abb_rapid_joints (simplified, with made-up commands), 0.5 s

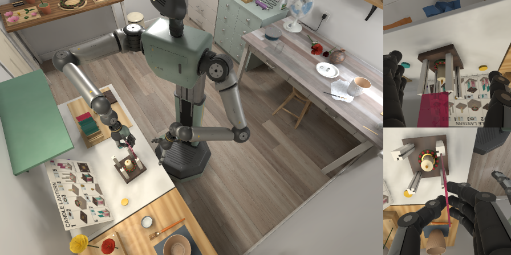R joints 93 33 -104 109 -68 1 9, 480 -89 1078, -1 17 -98, -92 39 8, 0, tips 0 -8 145, 23 7 147, 0 7 146, -23 7 146. L joints 23 41 -57 124 -55 -53 -14, 403 47 969, 35 -37 -86, 76 65 4, 126, tips 0 76 145, 23 -74 147, 0 -74 147, -23 -74 147. Torso joints 923. Base. Camera 819 434 2105, -49 -21 -84, -44 90 3
T_ROB_R: MoveAbsJ [93.2,33.1,-104.0,109.0,-67.9,1.3,9.0], v10, fine, tool0;
T_ROB_R: g_MoveTo 0.0;
T_ROB_R: Set_thumb [0.0,-8.3,144.9];
T_ROB_R: Set_index [23.0,6.8,146.9];
T_ROB_R: Set_middle [0.0,7.4,146.0];
T_ROB_R: Set_ring [-23.0,7.5,146.2];
T_ROB_L: MoveAbsJ [23.5,40.8,-57.0,123.8,-54.8,-52.6,-14.2], v10, fine, tool0;
T_ROB_L: g_MoveTo 126.1;
T_ROB_L: Set_thumb [0.0,75.7,144.9];
T_ROB_L: Set_index [23.0,-74.0,146.6];
T_ROB_L: Set_middle [0.0,-74.0,146.6];
T_ROB_L: Set_ring [-23.0,-74.0,146.6];
Set_torso [922.9];
Set_base [0.0,0.0,0.0];

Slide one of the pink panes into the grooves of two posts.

T_ROB_R: MoveAbsJ [92.1,33.0,-104.5,108.4,-67.1,0.3,8.4], v30, fine, tool0;
T_ROB_R: g_MoveTo 0.6;
T_ROB_R: Set_thumb [0.0,7.4,137.1];
T_ROB_R: Set_index [23.0,-2.2,143.4];
T_ROB_R: Set_middle [0.0,1.0,143.4];
T_ROB_R: Set_ring [-23.0,-0.6,143.0];
T_ROB_L: Set_index [23.0,-74.1,146.5];
T_ROB_L: Set_middle [0.0,-74.1,146.5];
T_ROB_L: Set_ring [-23.0,-74.1,146.5];
Set_base [-0.1,0.2,0.0];
